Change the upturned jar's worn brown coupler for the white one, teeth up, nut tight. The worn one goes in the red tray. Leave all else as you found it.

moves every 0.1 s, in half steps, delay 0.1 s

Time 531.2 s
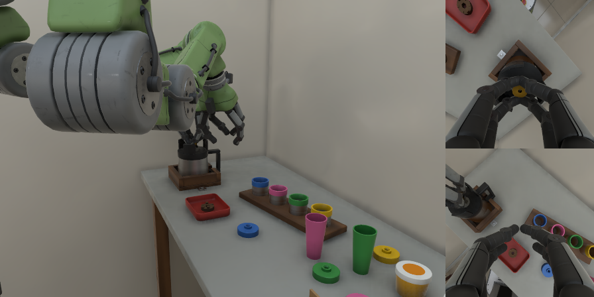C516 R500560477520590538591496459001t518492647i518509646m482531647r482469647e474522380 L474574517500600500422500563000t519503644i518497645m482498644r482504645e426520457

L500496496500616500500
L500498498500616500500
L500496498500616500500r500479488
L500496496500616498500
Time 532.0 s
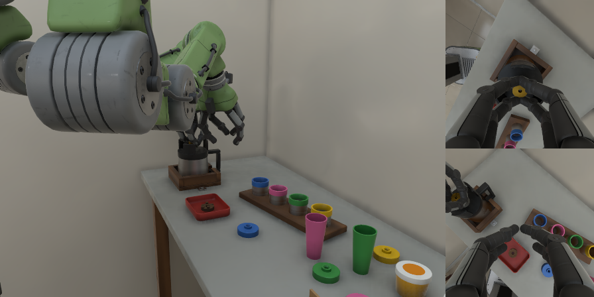C516 R500560477520590538591496459001t518492647i518509646m482531647r482469647e474522380 L474574517500600500574500568000t519503644i518497645m482498644r482504645e427526458

L500496498500610500500
L500496496500570500500
hold
Lt500490495i500517491m500516491r500482490
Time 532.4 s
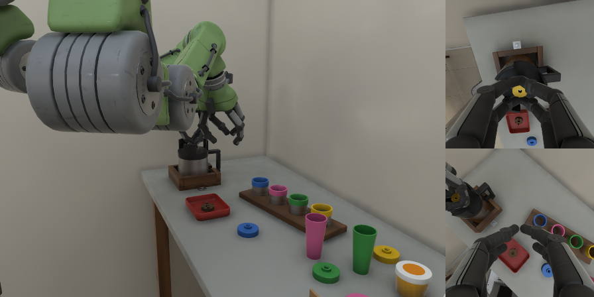C516 R500560477520590538591496459001t518492647i518509646m482531647r482469647e474522380 L474574517500600499598500522000t519503644i518497645m482498644r482504645e427527458

Lt500493497i500513494m500512494r500486493
hold
Lt499492496i500514493
Lm500513493r500485492
L500494498
Le506532508
hold
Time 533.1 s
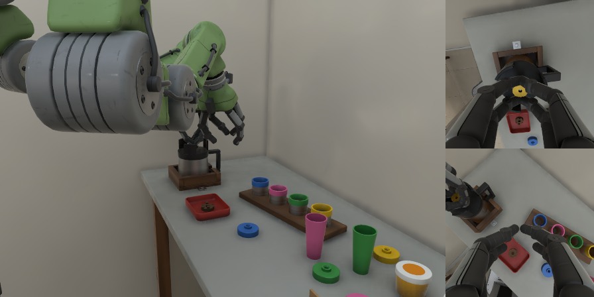C516 R500560477520590538591496459001t518492647i518509646m482531647r482469647e474522380 L475574517500600499598500522000t519503645i518497645m482498645r482504645e427527458

hold
Lt499493497i500511494m500511495r500487494
L500494496500496500500t499500499i500503498m500502498r500496497
L500494496500486500500t499508501i500493501m500492501r500506500
L500496496500474500500t499511502i500489502m500488502r500510501
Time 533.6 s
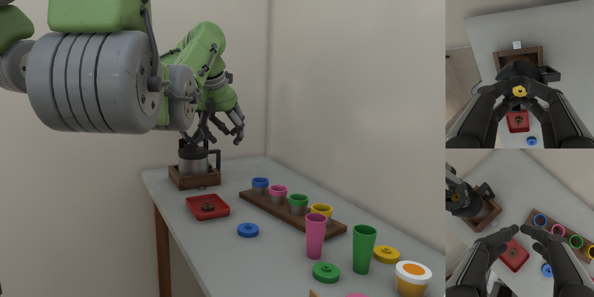C516 R500560477520590538591496459001t518492647i518509646m482531647r482469647e474522380 L475573517500600499596500526000t519505645i518497645m482497645r482505645e427527458

L498496498502452500500t500511502i500487502m500488502r500511502
L498498496500432500500t500506501i500490501m500491501
L500500496500410500500t500501500i500496500m500497500r500502500
L500500498500394500500i500500501
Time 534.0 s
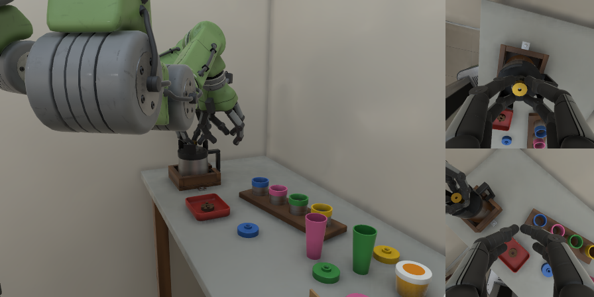C516 R500560477520590538591496459001t518492647i518509646m482531647r482469647e474522380 L474573517500600500573500568015t518515647i518484646m482485646r482515647e427525458

L500498498500386500500i500502500m500501500r500499500
L498498498500384500500
L498500496500384500500m500501500
L500498496500384500500
